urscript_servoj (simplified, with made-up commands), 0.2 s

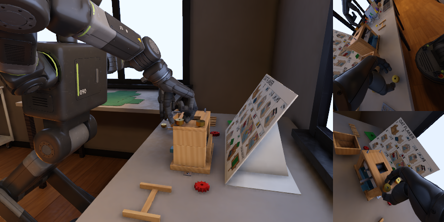R joints 130 38 -121 123 75 -44 59, 442 -73 167, 0 0 -100, 83 56 0, 30, tips 15 24 124, 24 69 126, 6 69 125, -10 39 65, -21 39 59. L joints 98 96 -107 134 104 -49 -42, 292 278 59, 0 0 -100, -34 94 0, 37, tips 15 -21 124, 24 -73 125, 7 -73 125, -10 -40 66, -22 -39 59. Torso joints 225. Base. Camera 573 -701 377, -25 93 -28, 97 25 -2
right: servoj([2.2765, 0.6708, -2.1205, 2.1508, 1.3096, -0.7758, 1.0244])
right: rq_move(176)
right: set_thumb([0.015, 0.024, 0.124])
right: set_index([0.024, 0.069, 0.126])
right: set_middle([0.006, 0.069, 0.125])
right: set_ring([-0.010, 0.039, 0.065])
right: set_little([-0.021, 0.039, 0.059])
left: servoj([1.7120, 1.6712, -1.8687, 2.3303, 1.8086, -0.8568, -0.7347])
left: rq_move(158)
left: set_thumb([0.015, -0.021, 0.124])
left: set_index([0.024, -0.073, 0.125])
left: set_middle([0.007, -0.073, 0.125])
left: set_ring([-0.010, -0.040, 0.066])
left: set_little([-0.022, -0.039, 0.059])
set_torso([0.225])
set_base([0.000, 0.000, 0.0000])

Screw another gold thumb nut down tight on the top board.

right: servoj([2.2321, 0.7239, -2.0997, 2.0674, 1.5944, -0.6595, 0.4497])
right: set_thumb([0.014, 0.024, 0.124])
right: set_middle([0.006, 0.070, 0.125])
right: set_ring([-0.010, 0.040, 0.065])
left: set_little([-0.021, -0.039, 0.059])
set_base([0.000, 0.000, -0.0001])
